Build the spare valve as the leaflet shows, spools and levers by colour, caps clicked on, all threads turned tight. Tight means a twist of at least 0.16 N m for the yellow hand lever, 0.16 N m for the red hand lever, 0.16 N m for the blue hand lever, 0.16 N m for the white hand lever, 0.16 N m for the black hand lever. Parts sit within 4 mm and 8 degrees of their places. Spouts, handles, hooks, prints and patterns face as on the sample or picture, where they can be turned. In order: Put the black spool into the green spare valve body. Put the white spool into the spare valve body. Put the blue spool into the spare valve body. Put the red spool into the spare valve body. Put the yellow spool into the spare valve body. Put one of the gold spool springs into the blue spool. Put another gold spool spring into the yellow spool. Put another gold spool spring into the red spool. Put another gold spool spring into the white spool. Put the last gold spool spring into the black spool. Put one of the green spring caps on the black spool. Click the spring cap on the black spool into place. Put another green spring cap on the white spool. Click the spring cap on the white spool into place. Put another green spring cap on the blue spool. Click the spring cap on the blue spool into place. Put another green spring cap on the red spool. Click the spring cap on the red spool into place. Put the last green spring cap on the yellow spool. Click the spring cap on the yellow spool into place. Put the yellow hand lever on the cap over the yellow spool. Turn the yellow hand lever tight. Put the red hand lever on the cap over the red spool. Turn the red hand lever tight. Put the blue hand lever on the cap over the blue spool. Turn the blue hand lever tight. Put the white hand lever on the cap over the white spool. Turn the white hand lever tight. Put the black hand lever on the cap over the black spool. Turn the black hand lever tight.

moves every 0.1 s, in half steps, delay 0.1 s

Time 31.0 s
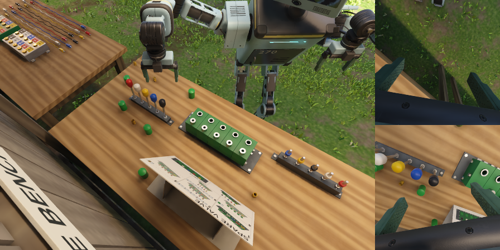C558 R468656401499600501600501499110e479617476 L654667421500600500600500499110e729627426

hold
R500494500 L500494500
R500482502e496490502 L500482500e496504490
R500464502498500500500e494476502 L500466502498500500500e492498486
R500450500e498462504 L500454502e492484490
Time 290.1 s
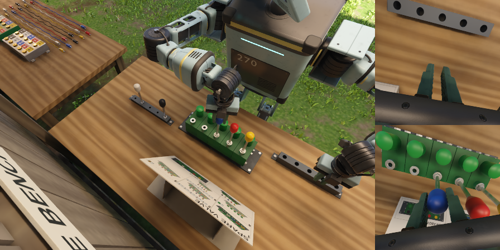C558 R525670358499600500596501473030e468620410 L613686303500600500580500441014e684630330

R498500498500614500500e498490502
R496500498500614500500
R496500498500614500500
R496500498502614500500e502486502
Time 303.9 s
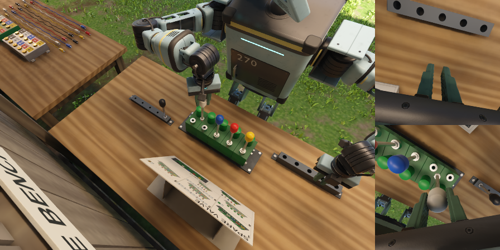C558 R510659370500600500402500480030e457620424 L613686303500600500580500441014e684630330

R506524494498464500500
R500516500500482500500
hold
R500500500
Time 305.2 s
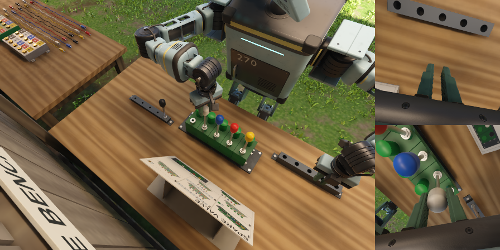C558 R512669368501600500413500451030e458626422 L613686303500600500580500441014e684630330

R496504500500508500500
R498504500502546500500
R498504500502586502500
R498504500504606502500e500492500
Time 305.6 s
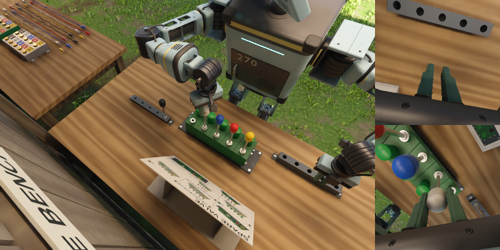C558 R512669368501600500407501464030e458627422 L613686303500600500580500441014e684630330

R498504500504610500500
R498504500502610502500
R498504500502610502500e500494500
R498504500504610500500
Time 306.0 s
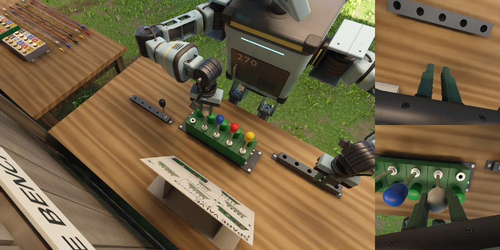C558 R512669368501600500409501541030e458625422 L613686303500600500580500441014e684630330

R498504500504610500500
R498504500504612502500e500492498
R498504500504610502500
R498504500506610502500
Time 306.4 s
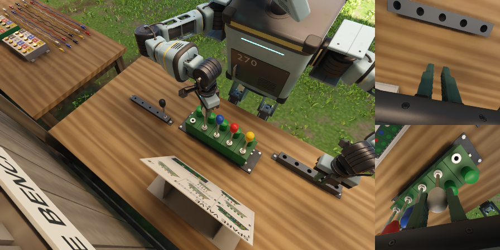C558 R512669368501600499478502598030e458624423 L613686303500600500580500441014e684631330

R498504500506610500500e502490498
R498504500506610500500
R498504498506610500500
R498504498506610498500
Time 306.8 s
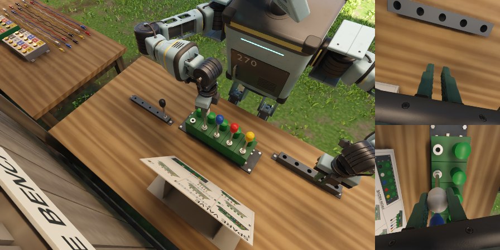C558 R512669368500600499557501582030e458622423 L613686303500600500580500441014e684630330

R496504498504610498500e500492502
R496504498504612498500
R496504498504612498500
R496504498502610500500e500492502
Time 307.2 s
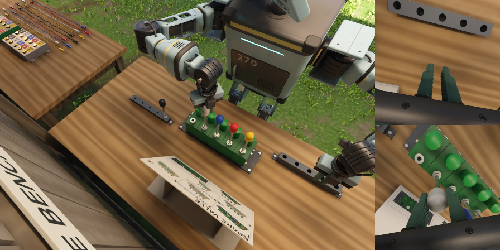C558 R512669368500600500599500515030e458620423 L613686303500600500580500441014e684630330

R496504498502610500500
R496504500502610500500
R496504500502612500500e498490504
R496504500502610500500
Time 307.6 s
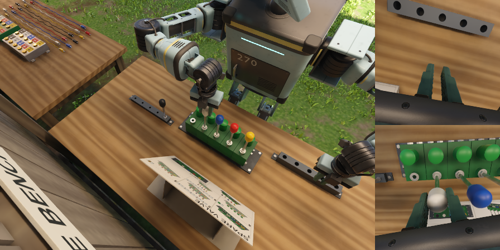C558 R512669368500600500584500446030e458619423 L613686303500600500580500441014e684630330

R496504500502612500500
R496504500504610500500
R496504500504610500500e502486500
R496504500504612502500
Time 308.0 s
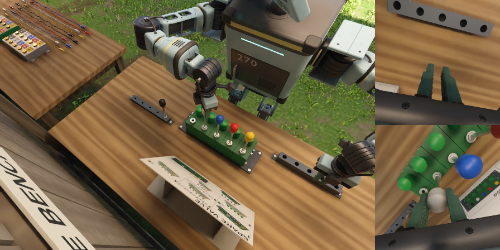C558 R512669368501600499519499402030e458617424 L613686303500600500580500441014e684630330

R496504500506604502500
R496504500504564500500
R498504500502526500500
R498504500502506500500
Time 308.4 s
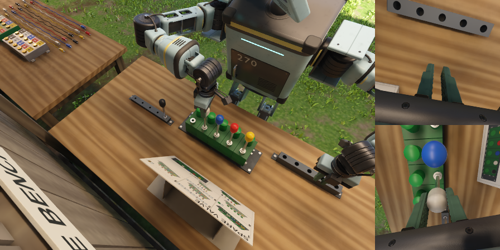C558 R512669368500600499453499412030e458615424 L613686303500600500580500441014e684630330

hold
R496504500502492500512
R496504500502452500500
R498504500500408500500e500508498
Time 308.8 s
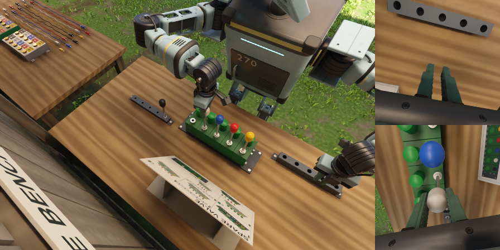C558 R512669368500600499457499410030e458616424 L613686303500600500580500441014e684630330

R498504500500388500500
R498504500500384500500
R498504500498384500500e500510498
R498504500498382500500
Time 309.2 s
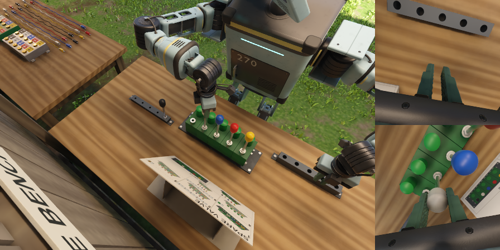C558 R512669368500600500526500403037e458617423 L613686303500600500580500441014e684630330

R500500500498386500500
R500500500498386500500e500508498
R500500500498386500500
R500500500498384500500
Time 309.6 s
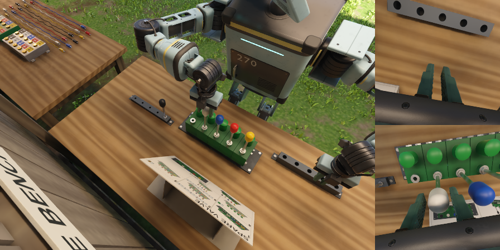C558 R512670368500600500591500458042e458619423 L613686303500600500580500441014e684630330

R500500500498384500500e500508500
R500500500498384500500
R500500500498386500500
R500502500500384500500e500506498
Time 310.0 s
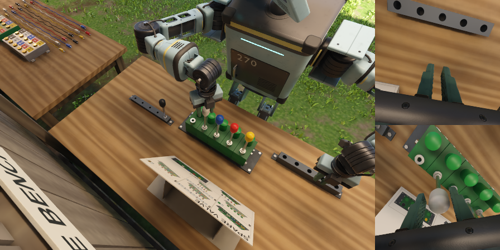C558 R512669368500600500585500552042e458622423 L613686303500600500580500441014e684630330

R500500500498384500500
R500500500498384500500
R500500500498386500500e500506500
R502500500498384500500
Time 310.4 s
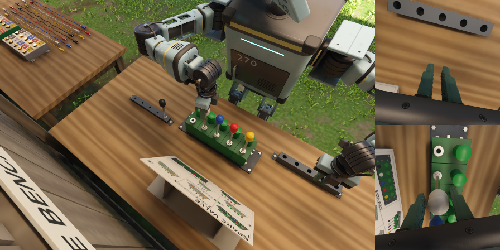C558 R512670368500600500526500597042e458623423 L613686303500600500580500441014e684630330

R500500500498384500500
R500502500498386500500e500506498
R500500500498386500500
R500500500498384500500
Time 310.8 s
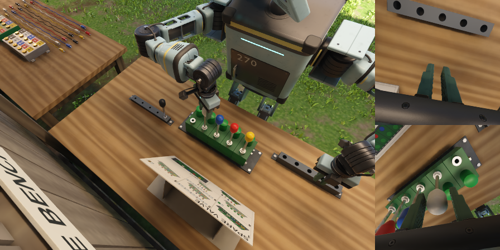C558 R512670368500600500443500582042e458625422 L613686303500600500580500441014e684630330

R500500500498382500500e502504500
R500500500500400500460
R500500500500480500460
R500502500502566500464
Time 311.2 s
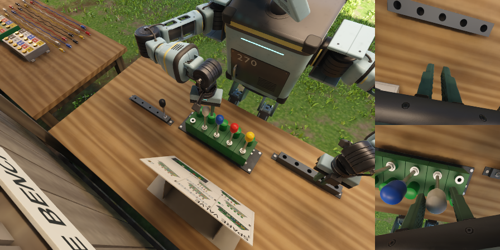C558 R512669368500600500401500514036e458625422 L613686303500600500580500441014e684630330

R498502500502608500500e498492502
R498502500502612500500
R498502500502614502500
R498502500502614502500
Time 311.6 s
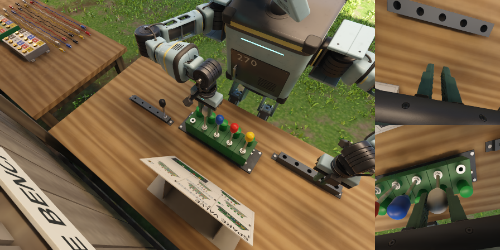C558 R512669368501600500428501570030e458625422 L613686303500600500580500441014e684630330

R498502500504614500500e500490500
R498502500504614500500
R498502500504614502500
R498502500506612500500
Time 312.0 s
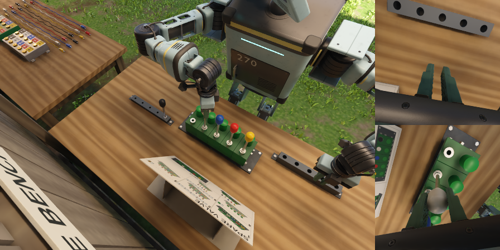C558 R512669368501600498517502599030e458623423 L613686303500600500580500441014e684630330

R498502500506614500500e502490498
R498502500506614500500
R498502500504614498500
R498502500504614498500e500492502
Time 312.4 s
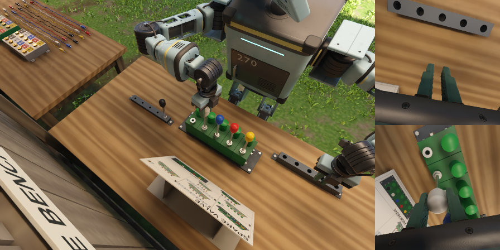C558 R512670368499600499585501552030e458622423 L613686303500600500580500441014e684630330

R498502500504614498500
R498502500504612498500
R498502500502614498500e500490502
R498502498502614500500
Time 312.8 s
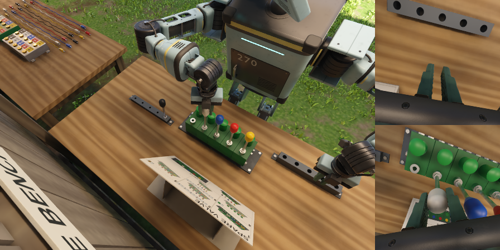C558 R512670368500600500598500481030e458620423 L613686303500600500580500441014e684630330

R498502498502614500500
R498502500502614500500
R498502500502614500500e500488502
R498502500502614500500
